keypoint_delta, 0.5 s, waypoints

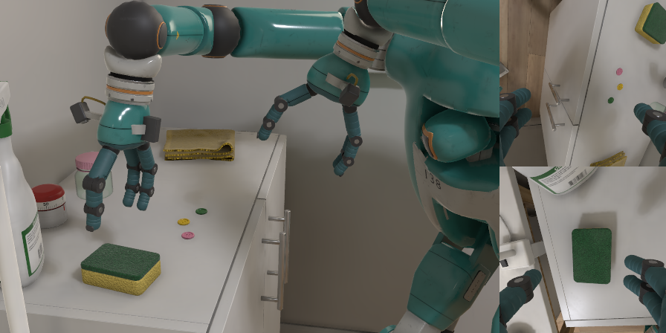R -177 317 649, -16 98 -13, 30 17 94, 88, tips 0 -53 146, 12 52 147, -12 52 146. L 84 269 761, -40 91 6, -92 -40 0, 110, tips 0 64 146, 12 -62 147, -12 -63 147. Camera 429, 0 37 93, 100 -1 0

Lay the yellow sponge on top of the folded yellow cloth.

R499508496504504512501497501t500505500i500499500m500497500 L500500500496498500504502500i500500500m500500501
